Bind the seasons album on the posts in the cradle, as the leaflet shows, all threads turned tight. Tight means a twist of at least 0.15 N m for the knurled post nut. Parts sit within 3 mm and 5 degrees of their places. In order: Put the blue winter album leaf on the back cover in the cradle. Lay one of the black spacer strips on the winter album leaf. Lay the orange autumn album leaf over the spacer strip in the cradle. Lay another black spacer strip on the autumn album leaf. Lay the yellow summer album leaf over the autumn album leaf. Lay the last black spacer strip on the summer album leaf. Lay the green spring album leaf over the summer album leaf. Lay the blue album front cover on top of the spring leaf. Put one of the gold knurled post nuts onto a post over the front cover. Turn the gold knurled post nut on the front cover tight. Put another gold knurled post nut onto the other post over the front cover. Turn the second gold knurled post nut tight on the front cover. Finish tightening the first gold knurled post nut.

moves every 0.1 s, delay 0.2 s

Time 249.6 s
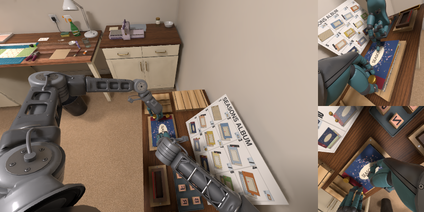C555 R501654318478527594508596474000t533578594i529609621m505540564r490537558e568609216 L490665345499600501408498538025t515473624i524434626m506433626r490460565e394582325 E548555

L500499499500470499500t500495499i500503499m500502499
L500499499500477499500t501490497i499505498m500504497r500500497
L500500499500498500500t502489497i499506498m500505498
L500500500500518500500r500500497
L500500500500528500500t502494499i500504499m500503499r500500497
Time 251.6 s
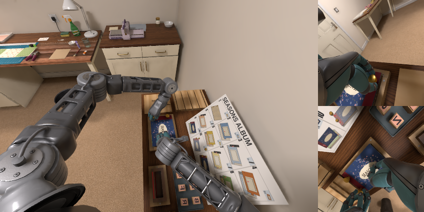C555 R501653319478526594508596475000t533578594i529609623m505540564r490537558e568609216 L491664345500600501550500587024t516472624i524434626m506434625r490459557e429591334 E548555

Ri501516489 L499500498500440500500
Ri501515489 L499500499500440500500i500499500r500500501
Ri501513490 L499500498500440499500t499500500r500501504
Ri501513491 L499500498500440499500t499501500m500499500r500501506
Ri502516491 L499500498500442499500r500501506
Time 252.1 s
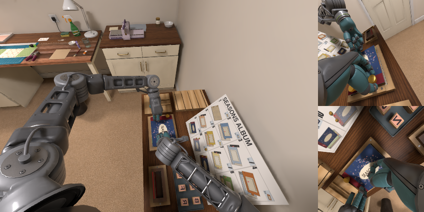C555 R501653319478526594508596475000t533578594i529610619m505540564r490537558e568609216 L490665345499600501451499587025t516473624i524433626m506434625r490459559e407588331 E548555

Ri501511495 L500500498500444499500t499498501i500504500m500503501r500500505
Ri501511496 L500500498500453499500t500496501i500506500
L500500497500462499500t500495500m500505500
Ri501511497 L500500498500469499500i500502499m500501499
L500500499500472499500t501493497i499503498m500503498r500500498
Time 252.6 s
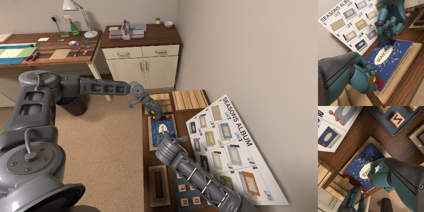C554 R503653321478526594507597475000t533578594i529610618m505540564r490537558e570608218 L492664347499600500402499518020t515471625i524436626m506436626r490460566e393579326 E548555

Ri501511497 L500500499500489499500t501493498r500500497
Ri501514494 L500500499500511500500t502492498i499505499m500504499
Ri500513495 L500500500500525500500r500500497
L500500499500530500500r500500497
L500500499500538500500t500493498e520508511
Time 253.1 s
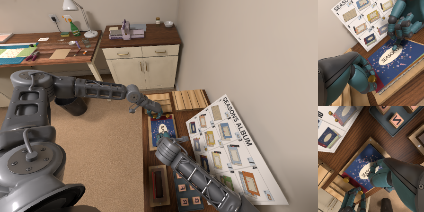C555 R501653319478527594508596475000t533578594i529610620m505540564r490537558e568609216 L490664345499600501401499512018t516470624i524437625m507437625r490460563e390579323 E548555

Ri501512495 L500500499500547501500r500499497
L500500500500554500500
Ri501512495 L500501500499558500500t500491498r500499497
L500501500500560500500t500490498i499505499m500504499
Ri501511496 L500501500500560501500t500489497i499506498r500499498e549511512
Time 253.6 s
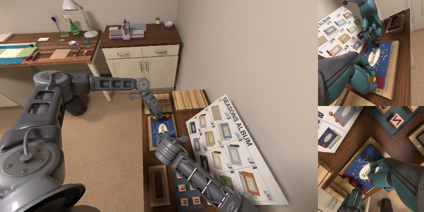C555 R501653318478527594508596474000t533578594i529609621m505540564r490537558e568609216 L490664345500600500441500581018t516470624i524437625m507437625r490459558e404586330 E548555

L500501500501559501500
Ri501512495 L500501501501560501500r500499499
L500501501501560501500t500495499i500503499m500502499e539503504
L500501501501560501500t500501500i500500501m500500499r500501501
L500501501501545501500t500503500i500498500m500498500r500501501
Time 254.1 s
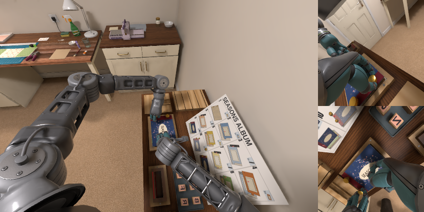C555 R501653318478527594508596474000t533578594i528609622m505540564r490537558e568609216 L491664345500600500540500592017t516469624i524437625m507437625r490457556e427590334 E548555

Ri501513494 L500501501501523501500t500505500i499497500m500497500
Lm500497500
Ri502514493
L499500500m500499500
L499500500500495500500
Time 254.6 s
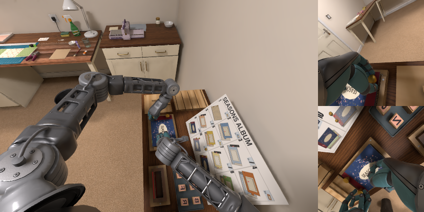C555 R501653318478527594508596474000t533578594i529609622m505540564r490537558e568609216 L491664345499600500573500568026t516474624i523433626m507433625r490458557e432590334 E548555

L499500500500475500500
Ri501514493 L499501499500454500500r500501504e479499499
L498500499500442500500r500501505
L498500499500440500500r500501505
Ri502514493 L499500499500440499500t499500500i501500500r500500504
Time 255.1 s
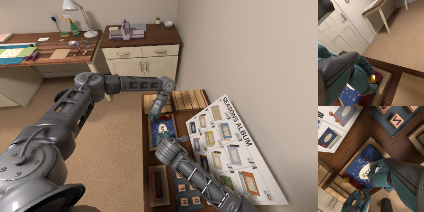C555 R501653319478527594508596474000t533578594i529609622m505540564r490537558e568609216 L491664345499600501529499596026t516474624i523433626m507433625r490459560e425590334 E548555

L499500499500440499500r500500504e451487491
L499499499500440499500
L499499499500440499500
Ri501514493 L499500498500442499500
L500500498500445499500t500495500i500506500m500505500
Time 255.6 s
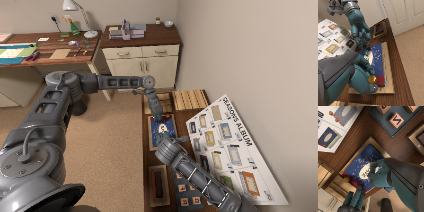C555 R501653319478527594508596474000t533578594i529610621m505540564r490537558e568609216 L490665345499600501432498574026t515474624i524433626m507433625r490460566e402585329 E548555

L500500498500454499500
L500500498500464499500t500495500m500505500
L500500498500469499500t500499499i499503499m500501499
Ri501513494 L500500499500473499500t502491497i499505498m499505498r500500499
L500500499499491499500t503483495i498508497m499508497r500500497
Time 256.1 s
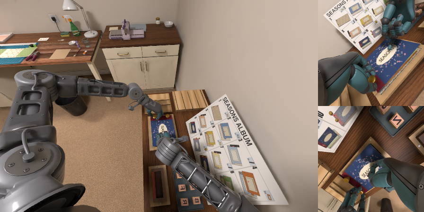C555 R501653319478527594508596474000t533578594i529610621m505540564r490537558e568609216 L490665345499600501400499507019t514471624i524438626m507436626r490460566e389579323 E548555

L500500500499513500500t503483495m499508497
L500500501500526500500t502487497m500506498r500500497
L500500500500531500500t501488497i499507498r500500497
L500500500500538500500t500487496
L500500500500548500500t500486496i499508498m500507497r500500497e529512514
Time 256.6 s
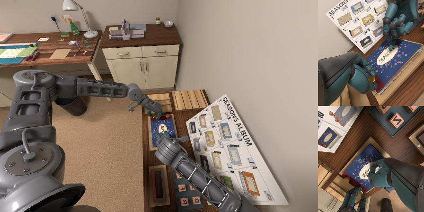C555 R501653319478527594508596475000t533578594i529609621m505540564r490537558e568609216 L490665345499600501403499524016t516469624i524438625m506438625r490459562e391580324 E548555

L500500500500555500500t499487496i499507498m500506497r500499497
L501500501500558500500t500485496i499508498m500507497
L501500501500559500500t500483495i498509497m500508497r500499498
Ri501513495 L501500501500560501500t500482494i498510497m500509496r500499498e550512512
Ri500513495 L501501500500560501500
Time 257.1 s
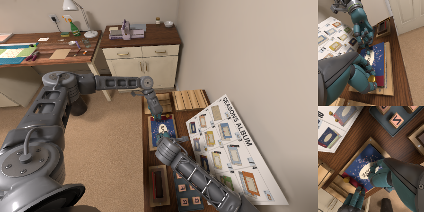C555 R501653319478527594508596474000t533578594i529609621m505540564r490537558e568609216 L490665345500600500461500592016t516469624i524438626m506437625r490458558e409588331 E548555

Ri500514494 L501501500501560501500t500484495i499509497m500508497r500499499
Ri500511495 L501501500501560500500t500493498i499504499m500504499e538502504
Ri501514492 L501501501501559501500t500501500i500499500m500499500r500501501
Ri500509495 L501500501501527501500t500503500i499497500m500497500r500501501
Ri501515491 L500501500501482501500t500504500i500496500m500496500
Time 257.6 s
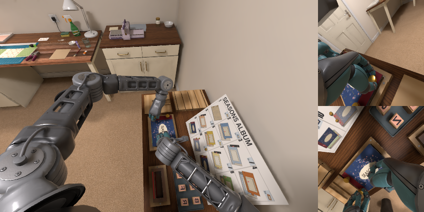C555 R501653318478527594508596474000t533578594i528609623m505540564r490537558e568609216 L491664345500600500559500581018t516469624i524437626m507437626r490458556e430590334 E548555

L498501500501451500500e473499498
Ri502516490 L498501500500441500500
Ri502516490 L499500500500440500500t500501500i500499500r500501503
Ri502516490 L499501499500440500500r500501505
Ri502516489 L499500498500440499500t499500501r500501506e451485490
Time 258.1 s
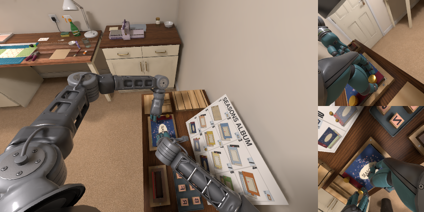C555 R501653319478527594508596474000t533578594i528609623m505540564r490537558e568609216 L491665345499600501496499600025t516473624i524433626m507433626r490459558e418590333 E548555

L499500498500440499500r500501506
L499500499500442499500t499500500
Ri501515491 L499500498500444499500
Ri501514493 L499500498500450499500t500494500i500506500m500506500
L499500497500460499500t500495500
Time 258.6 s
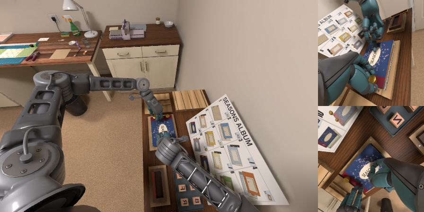C554 R503652321478526594508596475000t533578594i529610619m505540564r490537558e570608218 L492664347499600501413499549026t515473624i524433626m507433626r490460565e398581329 E548555

Ri501513494 L501500498500467499500t500495500
L501500498500470500500t500496499i499503499m500502499
Ri501513495 L500500498500483500500t502488496i499505497m499504497r500499498
L500501498500505500500t503484494i498507497m499506496r500500497
L500501499500522500500t504487496i499506498m500505497
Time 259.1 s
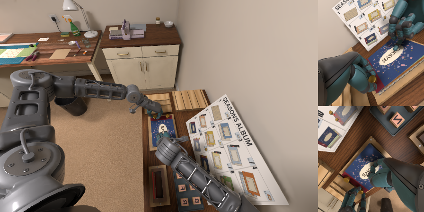C555 R501653319478526594507597475000t533578594i529610619m505540564r490537558e568609216 L490664345499600501400499496018t514470625i524437626m506437626r490460565e388578323 E548555

Ri500513495 L501500500500529500500t503487496i499508498m500507498r500500497
Ri501517493 L500500499499535500500r500500497
Ri501516493 L500500499499544500500
Ri501514494 L500500499500552500500t501486496r500499497e534515515
Ri501511495 L500500500500557500500t501485496i498508498
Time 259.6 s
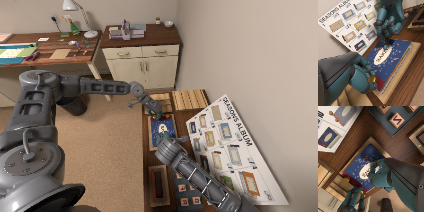C555 R501653319478526594508596475000t533578594i529611621m505540564r490537558e568609216 L490665345499600500412499547016t516469624i524438625m506438625r490460560e395582326 E548555

L500500500500559500500t501483494i498509497m500507497r500499497
L500501500500560500500t501481494i498511497m500508497r500499498e549513513
Ri501512495 L500501500501560501500t501480494r500499498
L500501501501560501500r500499499
L500501500501560501500t500488497i499507498m500505498e541504505
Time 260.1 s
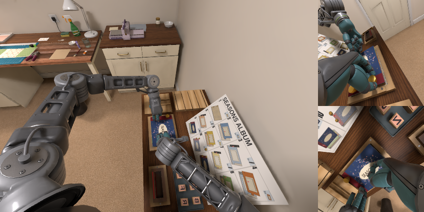C555 R501653319478527594508596474000t533578594i529610621m505540564r490537558e568609216 L491665345500600500493500600016t516469624i524438626m506438625r490458557e417589333 E548555

L500501501501560501500t500498499i500501499m500501499r500500501
Ri501513494 L500501501501543501500t500502500i500498500m500498500r500501501
L500501501501500501500t500504500i499496500m500497500e501499500
Ri501514494 L499501501501461500500m500497500e480498499
L498500501501443500500
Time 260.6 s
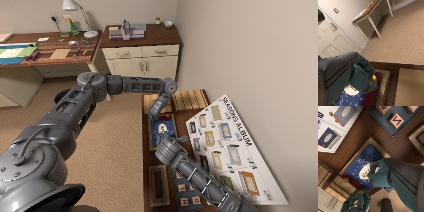C555 R501653318478527594508596474000t533578594i528609622m505540564r490537558e568609216 L491665345500600500560500580021t516471624i525435626m506436625r490458557e430590334 E548555

Ri501514493 L498500499500440500500
Ri501510495 L498500499500440500500i500499500m500499500r500501502
Ri502514492 L498500499500440500500r500501505e452487491
L499500499500440499500t499501500r500501506
Ri502516491 L500500499500440499500r500500506
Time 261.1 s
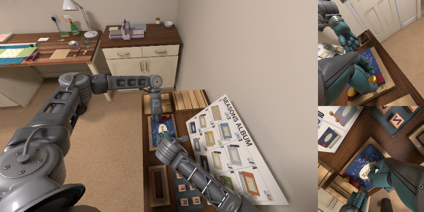C555 R501653318478527594508596474000t533578594i529608623m505540564r490537558e568609216 L490665345499600501465499593025t516473624i524433626m506433625r490460559e411588332 E548555

Ri501515490 L499500499500442499500
Ri501516490 L499500498500446499500t500495500i500506500m500505500r500500503
Ri501515490 L499500498500456499500t500495500
L500500498500465499500t500495500i500506500m500505500
Ri501516491 L501500499500469499500t500497499i499503499m500502499
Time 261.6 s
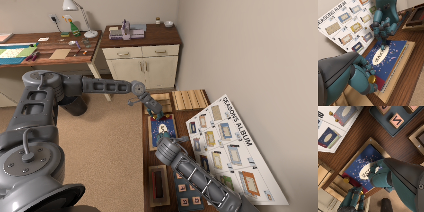C555 R501653319478527594508596475000t533578594i529610620m505540564r490537558e568609216 L490665345499600500403499526020t515471624i524436626m506436626r490460566e392580325 E548555

Ri502518491 L500500499500475499500t502489497i499505498m500505498r500500498
Ri502518491 L500500499500496500500t503482494i498508497m500507496r500500497
Ri501513495 L500500499500516500500t503481493i499509496m499508496
L501500499500527500500t503481493i498511496m499509496r500500497
L500500499500532500500t502481494r500500497
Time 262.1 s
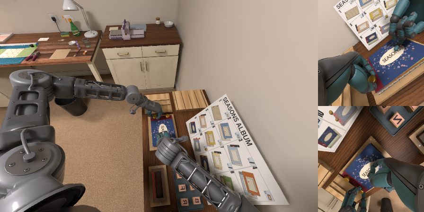C554 R503652321478526594508597475000t533578594i529611619m505540564r490537558e570608218 L492664347499600501400499505016t515469624i524437625m506438625r490460564e391578325 E548555

Ri501516493 L501499499500541500500i498511497m500508497
Ri501515493 L501500500500549500500r500500497e531511515
Ri501514494 L501500500499555500500
Ri501513494 L500500500500559500500r500499497
L500500500500560500500
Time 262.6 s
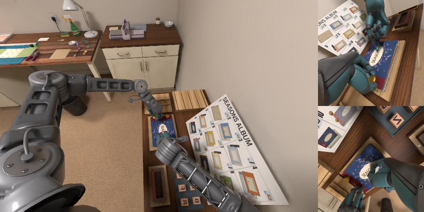C555 R501653319478526594508596475000t533578594i529610620m505540564r490537558e568609216 L490665345500600501430499571016t516469624i524437625m506438625r490460559e401584329 E548555

Ri501512495 L500500500500560501500
Ri501511495 L500501500501560501500r500499498
L500501501501560501500t501485495i499509497m500506498r500499499e544503506
Ri501513494 L500501501501560501500t500494498i500503499m500502499
Ri501512495 L500500501501557501500t500501500i500499500m500499500r500501501
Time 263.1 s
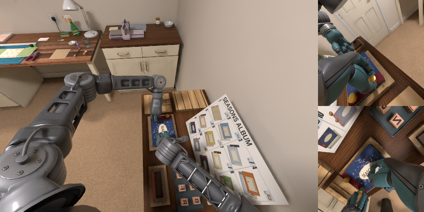C555 R501653318478527594508596474000t533578594i529609621m505540564r490537558e568609216 L491665345501600500526500597016t516469624i524437625m506438625r490458556e424590334 E548555

L500500501501539501500t500503500i499497500m500497500
Ri501513495 L500500501501517501500t500504500i499497500m500497500
Ri501514494
hold
Ri500509495
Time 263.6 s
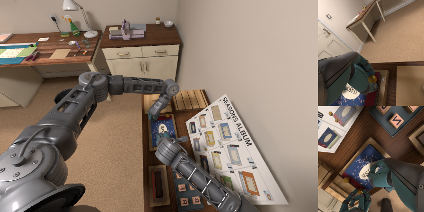C555 R501653318478527594508596474000t533578594i529609623m505540564r490537558e568609216 L491665345500600500573500568024t516472624i523433626m506434625r490459557e432590335 E548555

Ri501514492 L499501500500490500500
L499501500500468500500e487499500
Ri502516491 L498500500500449500500
Ri502516490 L498500500500441500500r500500502
Ri502516490 L499500498500440500500
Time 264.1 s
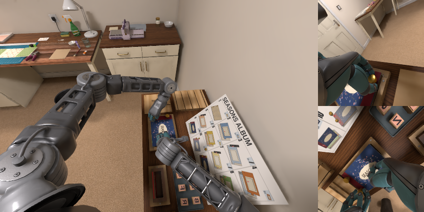C555 R501653319478527594508596474000t533578594i528608623m505540564r490537558e568609216 L491665345499600501543500590025t516473624i523433626m506434625r490459557e428590334 E548555

Ri502516490 L499500498500440499500r500500501e454491493
Ri501516489 L499499499500440499500m500499500r500500503
L499499499500440499500r500501505
Ri501514489 L499500498500441499500t499501500r500501505
L500500498500443499500r500500504
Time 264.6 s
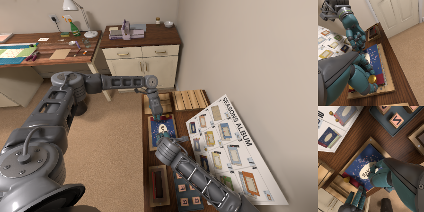C555 R501654319478527594508596474000t533578594i529610621m505540564r490537558e568609216 L490665345499600501444498583025t516473624i523433626m506433625r490459561e406587330 E548555

Ri502518490 L500500498500447499500t499497500i501506499m501504500r500500503
Ri501513494 L500500498500456499500
Ri501512495 L500500498500465499500i500505500m500505500
Ri501512496 L500500498500470499500t500497500i500499500
Ri501512496 L500500498499478499500t501496499i499502499m500502499
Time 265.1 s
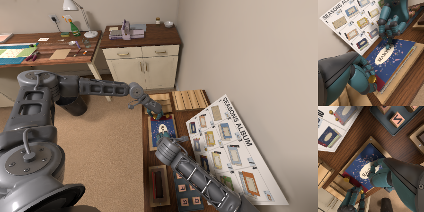C555 R501654319478526594507597475000t533578594i529611618m505540564r490537558e568609216 L490665345499600501401498514020t514471624i524437625m507437625r490460566e390580324 E548555

Ri501512496 L500500499499498499500t502489497i499506498m500504498r500500497
L500501500500517500500t502488496m500505497
Ri501516493 L500501500500528500500t502489497m500505498r500500497
Ri501515493 L500500499500533500500t501489497i499506498m500505498r500500497
Ri501515494 L500500500500541500500r500500497e523510512
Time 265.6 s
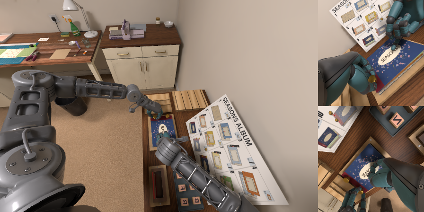C555 R501654319478526594508596475000t533578594i529610620m505540564r490537558e568609216 L490665345499600501401499517017t516470624i524437625m506438624r490460563e390580324 E548555

Ri501514494 L500500500500550500500t500489497
Ri501513495 L500500500500556500500r500499497
Ri501512495 L500501500500559500500t500487496i499507498m500506498
Ri500511496 L500501500500560500500t500485496i498508498r500499497e549514514
Ri501512495 L500501501500560501500t500483494i498509497m499507497
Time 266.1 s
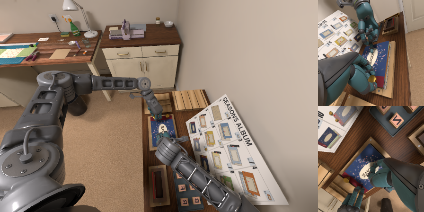C555 R501653318478527594508596474000t533578594i529610621m505540564r490537558e568609216 L490665345500600500448500585017t516469624i524438625m506438625r490459559e406587330 E548555

L500501501501560501500r500499498
L501501501501560501500t500487496i499508498m500506498e543504505
L501501501501560500500t500496499i500503499m501502499r500500501
L501501501501552501500t500502500i500499500m501499500
Ri501513493 L500501501501513501500t500504500i500497500m500497500
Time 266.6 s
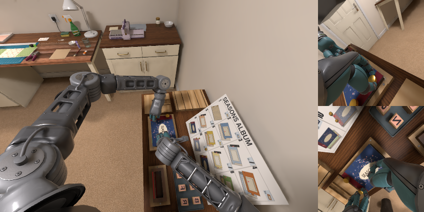C555 R501653318478527594508596474000t533578594i529609622m505540564r490537558e568608216 L491665345500600499548500588017t516469623i524437625m506437625r490458557e428590334 E548555

L499501501501471501500e486500499
L498501501501446500500
L498500500501441500500
L499500499500440500500e456494494
L499500499500440500500m500499500r500501501
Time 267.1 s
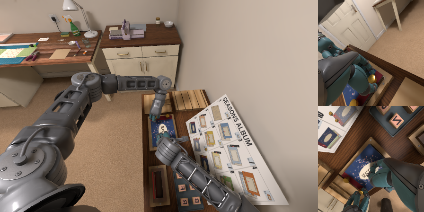C555 R501653318478527594508596474000t533578594i529609621m505540564r490537558e568609216 L491665345499600501511500599024t516473623i524434625m506434625r490459558e422590334 E548555

L499500499500440499500t500500501r500501503
L499500498500440499500t500501501i500499500r500501505
L499500498500441499500m500499500r500500506
L500500498500444499500t499497500i500503500m500503500r500500505
L500500499501453499500t499495500i500505500m500505500
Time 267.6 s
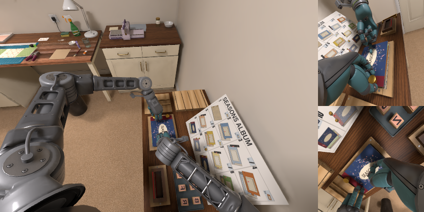C555 R501653318478527594508596474000t533578594i529609621m505540564r490537558e568609216 L490665345499600500420499560025t516473624i524433625m506433625r490460563e398584328 E548555

L500500499500463499500
Ri501513495 L500500498500469499500t500499500i499500500m500500499
L500500498500472500500t502491498i499503499m500502499r500500499
Ri501513494 L500500498500489500500t503484495i499506498m500506497r500500497
L500500499500511500500t503481493i499509497m499508497
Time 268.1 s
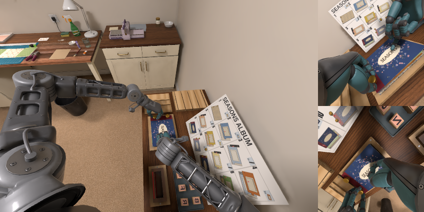C555 R501653318478527594508596474000t533578594i529609622m505540564r490537558e568609216 L490665345499600501400499498019t514471624i523437625m506436625r490460566e389579323 E548555

Ri501515492 L500500500500525500500r500500497
Ri501514493 L501500500500530500500t503482494i498510497m500509497r500500497
L501500500499537500500e518507510
L501500500499545500500r500500497
L500500500500552500500
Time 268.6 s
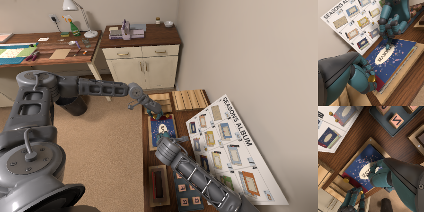C555 R501653318478527594508596474000t533578594i529609622m505540564r490537558e568609216 L490665345499600501407499536016t516469624i523438625m506438624r490460561e393581325 E548555

L500500500500556500500t500481494r500499497
L500500500500559500500e547513515
Ri502514493 L500500500500560500500
L500500500501560501500r500499498
L500501500501560501500
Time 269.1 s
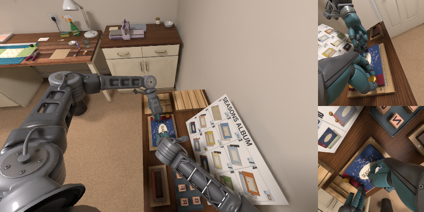C555 R501653318478527594508596474000t533578594i529609622m505540564r490537558e568609216 L490665345500600500477500597016t516469624i523437625m506438625r490459557e414588333 E548555

L500501501501560501500t500490498i500505499m500504499r500499500e540504504
Ri501515493 L500501501501560501500t500501500i500501500m500501500r500501501
L500501501501535501500t500502500i500498500m500498500
L500501501501491501500t500504500i499497500m500497500
L498501501501455500500e477498499
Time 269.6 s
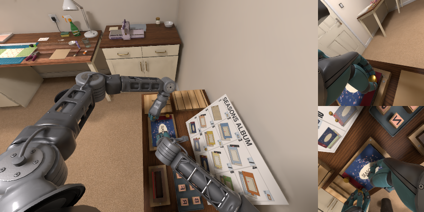C555 R501653319478527594508596475000t533578594i529609622m505540564r490537558e568609216 L491665345500600500565500576019t516470624i524436626m506437625r490459557e431590334 E548555

L498501500500442500500
L499500499500440500500
L499500499500440500500r500500501
L498500499500440499500m500499500r500500503e450487490
L498500499500440499500r500501505
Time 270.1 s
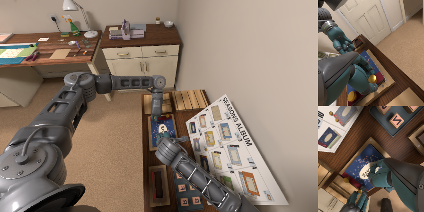C555 R501653319478527594508596474000t533578594i529610622m505540564r490537558e568609216 L491665345499600501480499598024t516473624i523434626m507434625r490459557e415589332 E548555

L499500499500441499500t499501500i501499500r500501506
L500500498500443499500m500499500r500501505
Ri502514492 L500500498500448499500t499495500i501506500m500505500r500500504
L499500498500457499500t500495500i500506500
L500500498500466499500t500495500m500505500
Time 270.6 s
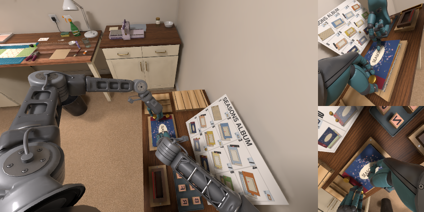C555 R501653319478527594508596474000t533578594i529610621m505540564r490537558e568609216 L490665345499600500407499537024t515473624i524434626m507434625r490460565e394581326 E548555

Ri501513494 L500500498500470500500i499502499m500501499
L500500498500479500500t502490497i499505498m499504498r500500498
L500501499500500500500t503482494i498508497m499507496r500500497
L500500500500519500500t503480493i499509497m499508496
L500500500500528500500i498511497m500510497r500500497
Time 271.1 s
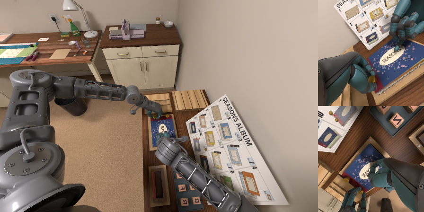C555 R501653319478527594508596475000t533578594i529610621m505540564r490537558e568609216 L490665345499600501400499498017t514469624i524438625m506437625r490460564e389578323 E548555

L501500500500533499500m500509497r500500497
L501500500500541500500
Ri501513495 L500500500500549500500r500500497e530512514
L500500500500555500500
L500500500500558500500r500499497
